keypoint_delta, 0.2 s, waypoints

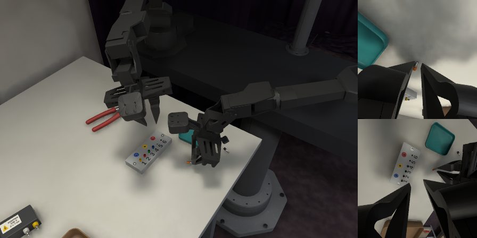R -74 493 475, 22 97 -6, 97 -21 10, 23. L 36 614 448, -35 94 -2, 2 -1 -100, 13. Camera 1433, 0 71 70, 100 1 0

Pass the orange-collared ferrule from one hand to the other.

R500500500 L497500500499501499499501499
